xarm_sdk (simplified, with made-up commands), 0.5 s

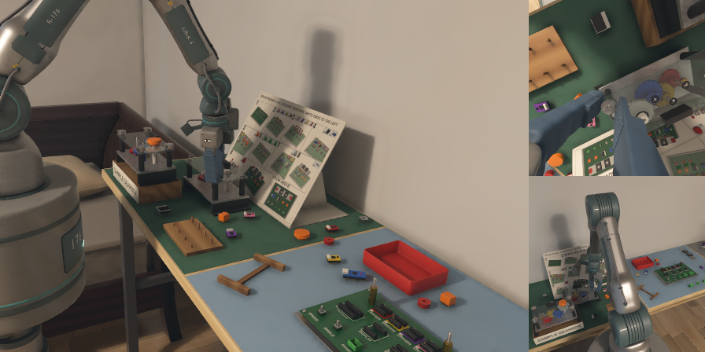R 475 213 901, 4 14 -99, 28 95 14, 22. Base. Camera 467 -1031 1363, 10 93 -35, 99 -9 5
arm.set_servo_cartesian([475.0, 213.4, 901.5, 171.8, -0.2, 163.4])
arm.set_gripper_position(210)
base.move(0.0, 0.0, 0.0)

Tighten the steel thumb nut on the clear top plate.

arm.set_servo_cartesian([483.4, 206.0, 901.0, 171.9, 0.0, 105.8])
arm.set_gripper_position(154)
base.move(-0.1, 0.1, 0.0)
